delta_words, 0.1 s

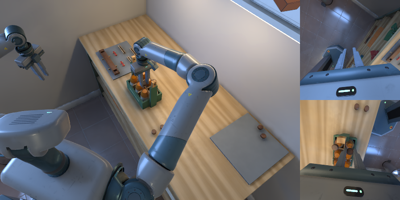R -29 827 672, 0 100 0, -85 0 -53, 26. L -577 776 678, 0 100 0, 35 0 94, 24. Base. Camera 1034, 0 83 56, 100 0 0

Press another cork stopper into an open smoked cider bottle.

R right 1 down 7 tipaway 0 close 10 L right 0 B500500500
